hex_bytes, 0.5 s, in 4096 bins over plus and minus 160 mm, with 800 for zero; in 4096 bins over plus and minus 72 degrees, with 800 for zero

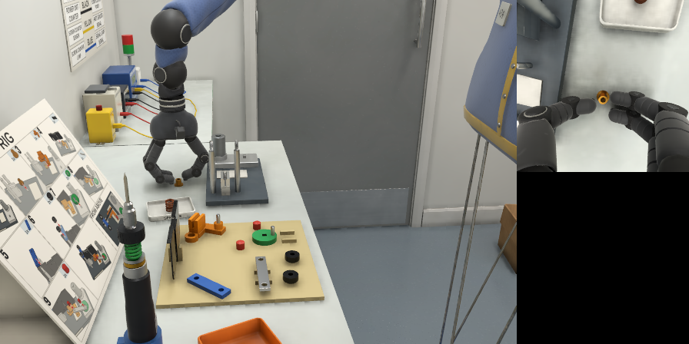R -202 508 1205, 0 100 -1, -96 0 -28, 19, tips 0 -22 159, 15 20 160, -15 20 160. Camera 520, 0 38 93, 100 1 0

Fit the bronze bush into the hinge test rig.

7F87FA80D800800800EE38008447FD8007C97FE8007BD7FF
